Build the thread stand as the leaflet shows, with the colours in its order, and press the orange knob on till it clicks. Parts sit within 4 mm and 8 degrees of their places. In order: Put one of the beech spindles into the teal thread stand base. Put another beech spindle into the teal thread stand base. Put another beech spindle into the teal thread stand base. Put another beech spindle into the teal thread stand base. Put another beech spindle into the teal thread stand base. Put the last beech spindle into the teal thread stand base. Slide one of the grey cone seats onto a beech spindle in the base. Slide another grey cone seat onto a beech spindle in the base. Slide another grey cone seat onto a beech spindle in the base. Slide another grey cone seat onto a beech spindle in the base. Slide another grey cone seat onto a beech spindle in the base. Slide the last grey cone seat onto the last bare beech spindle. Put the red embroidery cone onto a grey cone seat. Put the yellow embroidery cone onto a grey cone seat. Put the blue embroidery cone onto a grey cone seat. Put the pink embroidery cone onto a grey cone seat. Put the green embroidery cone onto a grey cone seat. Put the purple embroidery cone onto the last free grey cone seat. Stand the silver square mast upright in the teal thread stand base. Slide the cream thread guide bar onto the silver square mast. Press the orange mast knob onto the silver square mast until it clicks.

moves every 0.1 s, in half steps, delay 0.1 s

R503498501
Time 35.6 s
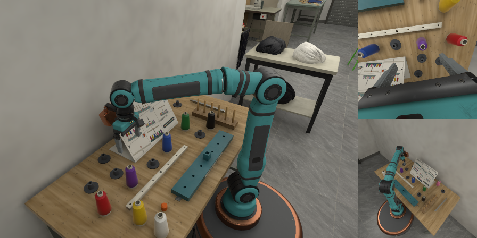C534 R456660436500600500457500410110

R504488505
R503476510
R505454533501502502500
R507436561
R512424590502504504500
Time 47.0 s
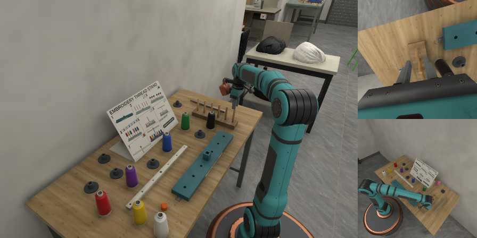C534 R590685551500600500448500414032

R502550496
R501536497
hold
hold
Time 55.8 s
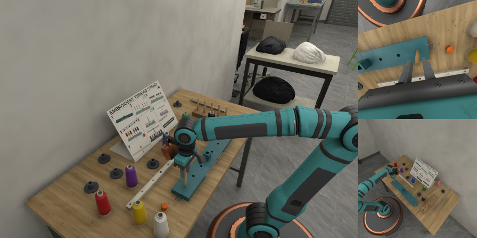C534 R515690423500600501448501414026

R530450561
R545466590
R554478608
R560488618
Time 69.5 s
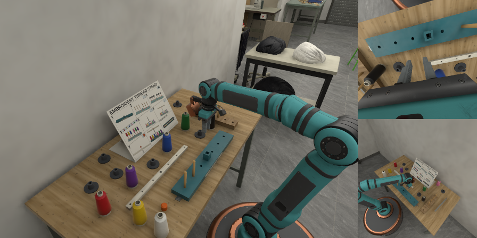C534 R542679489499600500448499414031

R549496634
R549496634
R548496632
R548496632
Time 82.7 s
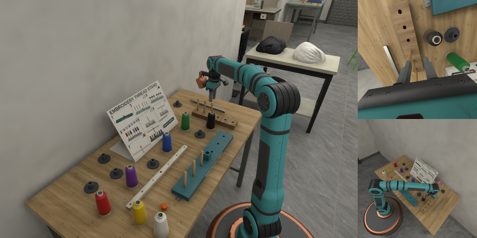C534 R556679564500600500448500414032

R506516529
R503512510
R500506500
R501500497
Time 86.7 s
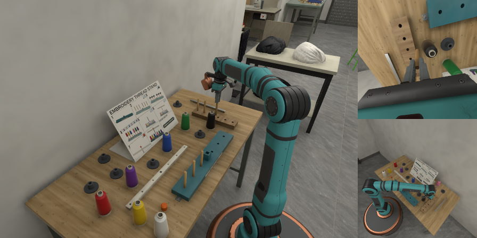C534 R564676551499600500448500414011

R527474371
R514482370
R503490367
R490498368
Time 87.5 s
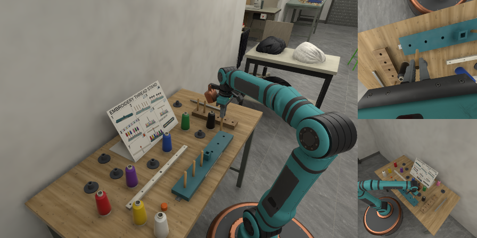C534 R564674507500600500448500414011

R447534390
R450536402
R458536416
R468536440
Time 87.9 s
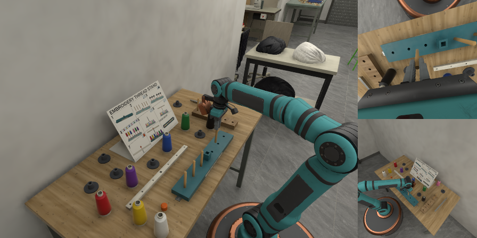C534 R556679491500600501448500414011

R481532460
R490526480
R498516492
hold
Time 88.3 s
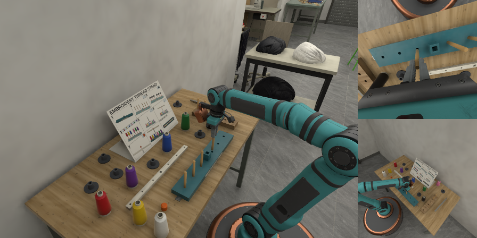C534 R551686482499600500448500414011

hold
R502498499
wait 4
R501500502
hold
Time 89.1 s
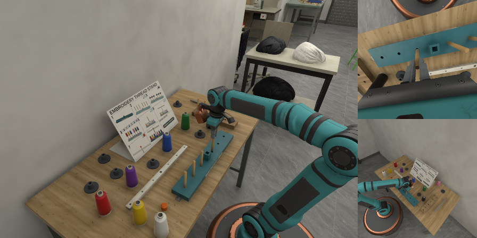C534 R551686482499600500448500414011

hold
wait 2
R502500499
R502504499
R503508498
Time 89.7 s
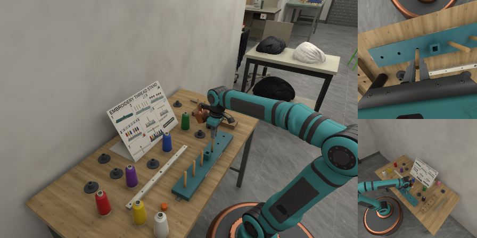C534 R551687483499600500448500414011

R503512498
R502512499
R502512499
R502512499
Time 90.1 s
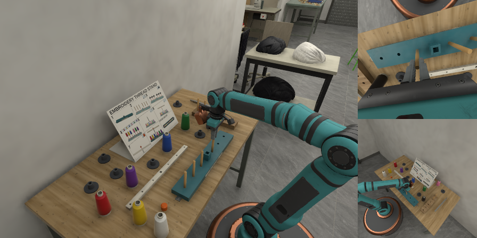C534 R551689483499600500448500414011

R502512499
R502512499
R500512500
R502512499
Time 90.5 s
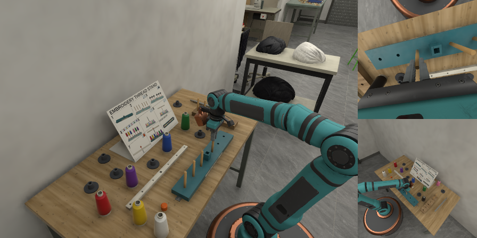C534 R551691483499600500448500414011

R502510499
R502508499500500500515
R502504499
hold
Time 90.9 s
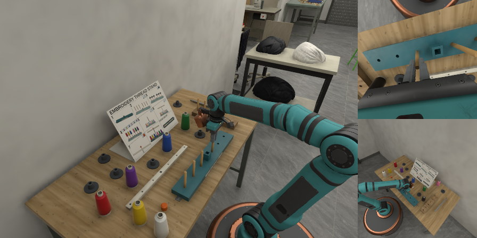C534 R551693483499600500448500414014

hold
hold
hold
hold
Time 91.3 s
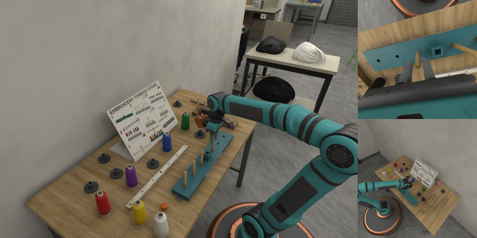C534 R551694483499600500448500414026

hold
R502484499
R500468500
R502450503
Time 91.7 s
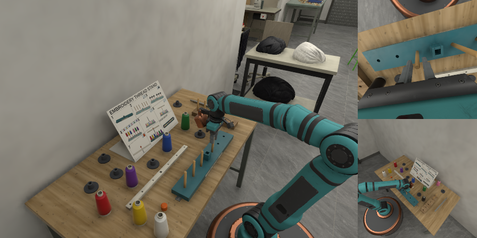C534 R551693483499600500448500414026

R500442512
R501446539
R497456572
R497470607
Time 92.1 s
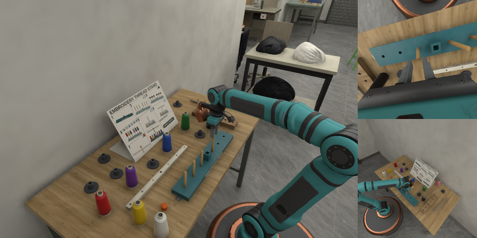C534 R551686484499600500448500414026

R495480627500500500503
R496486636
R494490637502500499505
R496492636
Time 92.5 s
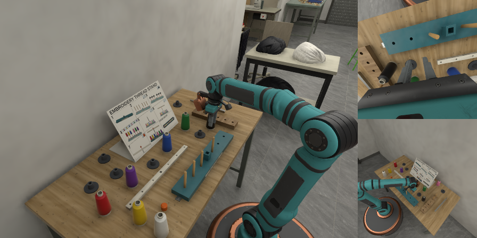C534 R550680505499600499448499414029

R496492636
R495492639
R495492639
R494492637
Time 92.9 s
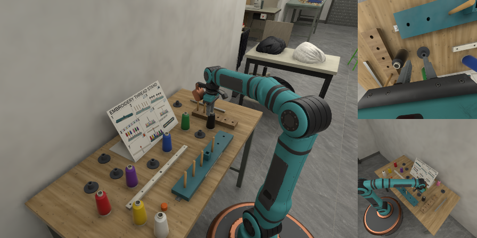C534 R549679525500600500448499414031

R495492634
R495492634
R495494634
R493498624
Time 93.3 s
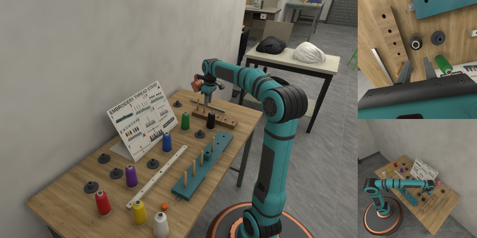C534 R548678552500600500448500414031

R496502608
R498510581502500499500
R499516557
R500518531
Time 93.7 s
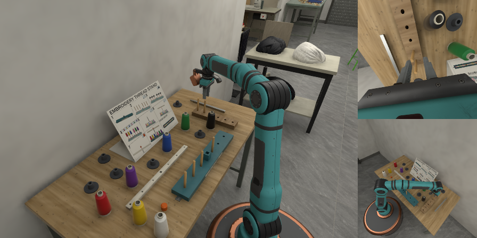C534 R547679572500600500448500414031

R500512512
hold
R501500497
hold
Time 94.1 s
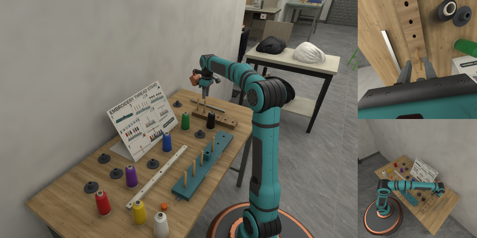C534 R547682577500600500448500415031

hold
R503512498
R503526498
R503548498
R501556497
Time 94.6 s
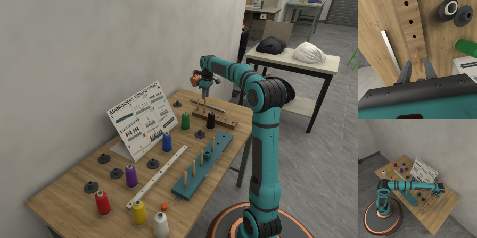C534 R547684577500600500448500415031

R502550496
R501534497
R501516497
R501506497
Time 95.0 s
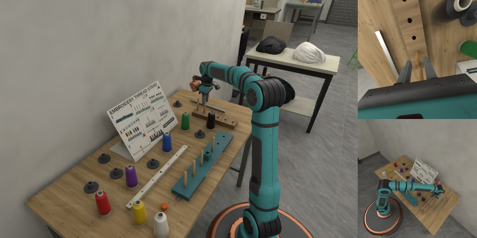C534 R547692577500600500448500415031

hold
R502498499500500500469
R502496499
hold
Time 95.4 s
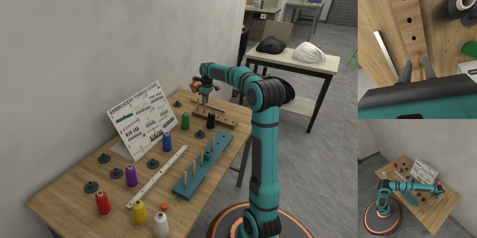C534 R547694576500600500448500415029

R501496497
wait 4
R501496497
hold
hold
R501484497
R501470497
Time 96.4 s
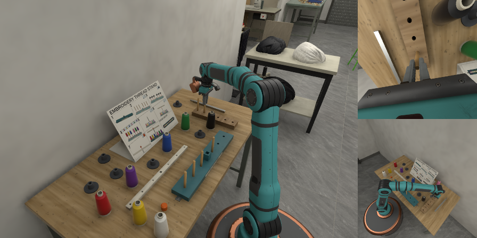C534 R547694577500600500448500415011

R500454496
R499444491
R498440473
R494440448
